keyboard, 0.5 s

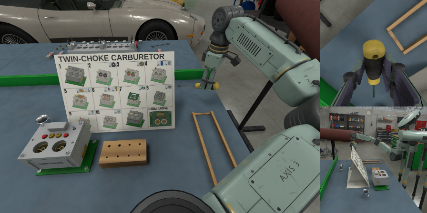R 208 355 498, 0 100 1, -57 0 -82, 32. Base. Head 13 45. Camera 1335, 0 70 71, 100 0 0

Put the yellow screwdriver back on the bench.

> a8 f37 w18 i11 e35 j8 x10
